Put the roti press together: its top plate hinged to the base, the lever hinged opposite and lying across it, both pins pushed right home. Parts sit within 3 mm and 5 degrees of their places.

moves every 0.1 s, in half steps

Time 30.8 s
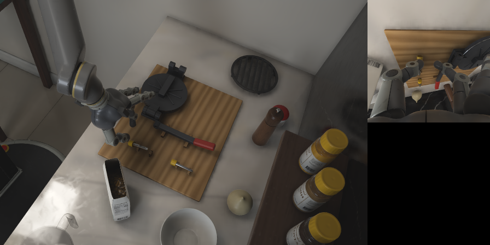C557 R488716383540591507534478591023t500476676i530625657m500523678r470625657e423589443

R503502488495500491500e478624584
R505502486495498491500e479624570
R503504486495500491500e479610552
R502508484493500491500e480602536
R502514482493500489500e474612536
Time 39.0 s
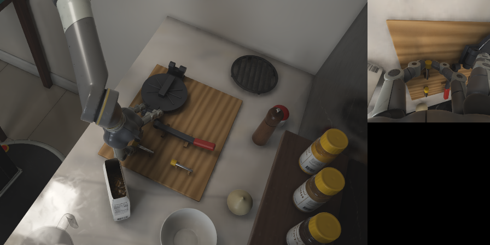C557 R493724376527595517539473588011t500481675i530613666m500515677r470615665e433627447

Ri500493505m500476489r500492506
Rr500492505
Rr500492505
R500492500i500501499r500492505
R498480502r500492504e493492507
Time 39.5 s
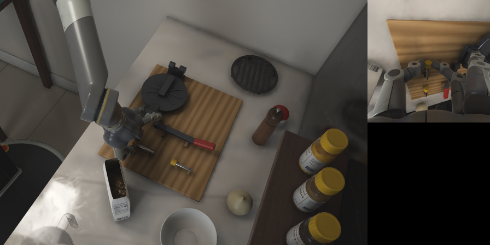C557 R493723376527595517539473588011t500481675i530606672m500515677r470605672e433626447

R495464512e485482513
R490456525e474470522
R479468552r500495502e454478540
R468486577500498500500e432492558
R463500591
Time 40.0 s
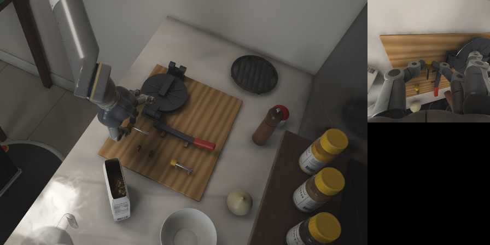C557 R487715389527595517538473589011t500481675i530603674m500515677r470595676e422621456

R465502593
R465504589
R468506583e417510544
R480516566502498500500e439520532
R495524548
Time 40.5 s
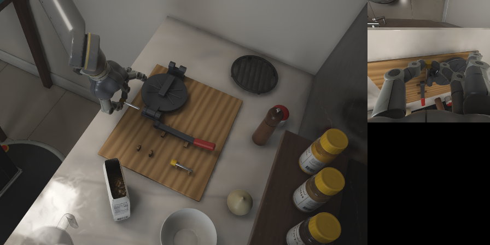C557 R480718411527595518537473589011t500481675i530603674m500515677r470595676e400624470

R505526527
R507520511
R504510502
hold
hold
R504500500
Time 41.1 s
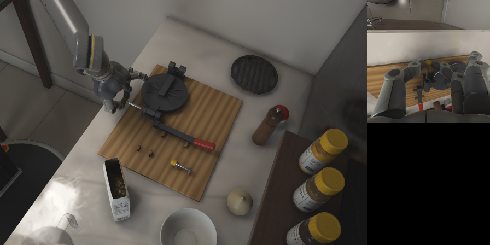C557 R481721413527595518537472589011t500481675i530603674m500515677r470595676e398627470

R510498499
R514498497
R515500493
R517500492
R521500490
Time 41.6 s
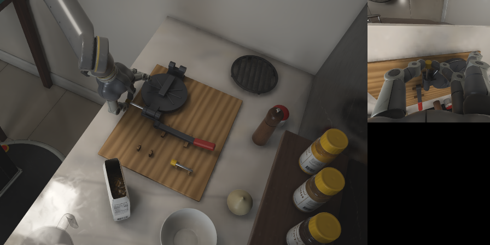C557 R484721413527595518537472589011t500481675i530603674m500515677r470595676e402627469

R527500489
R529500487e523512490
R529498487
R529498487500500498500
R523498488
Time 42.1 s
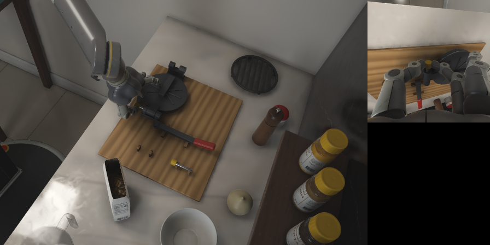C557 R493721409527595518537472589011t500481675i530603674m500515677r470595676e409629466

R517500492
R513500495
R511500495
hold
hold
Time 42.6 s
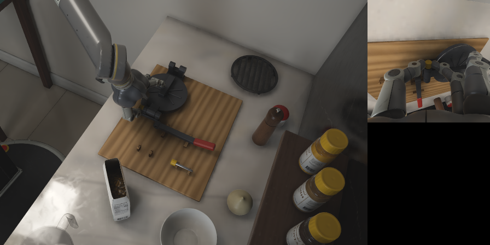C557 R495721408527594519537472589011t500481675i530603674m500515677r470595676e412629464

hold
R500500500
hold
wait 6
Rt500512496i500504498m500483493
Rt500503499i500501499m500495498
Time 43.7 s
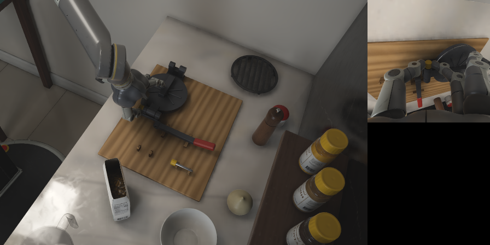C557 R495721408527594518537472589011t500481675i530603674m500515677r470595676e411629464

Rt500499500i500499500m500501500
Rt500498500i500499501m500502500
R500500500t500497500m500503500
Rt500496500i500502499m500505500r500502499
Rt500494500i500511493m500506500r500515492
